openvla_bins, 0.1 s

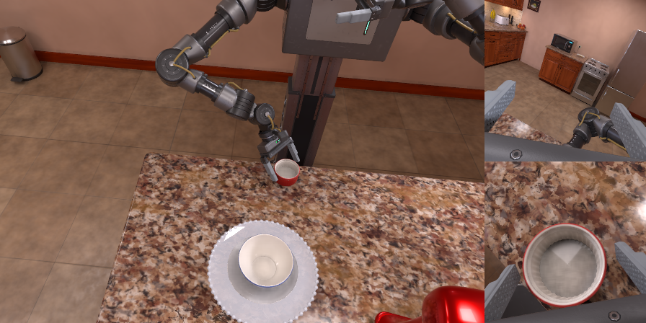R 149 22 1173, 43 84 32, -69 54 -48, 110. L 199 -356 757, -97 20 -13, -23 -82 52, 110. Camera 956, 4 -64 -77

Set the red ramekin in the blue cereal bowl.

129 130 129 128 128 128 255 128 128 128 128 128 128 255
